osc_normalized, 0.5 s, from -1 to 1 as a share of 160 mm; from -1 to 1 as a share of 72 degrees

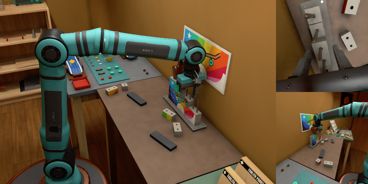R 612 -260 99, 0 1 -100, -98 18 0, 50. Camera -141 -1042 801, 45 72 -53, 85 -53 0

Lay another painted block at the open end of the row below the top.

[-0.156, -0.063, 0.447, -0.005, 0.004, -0.156, 0.09]
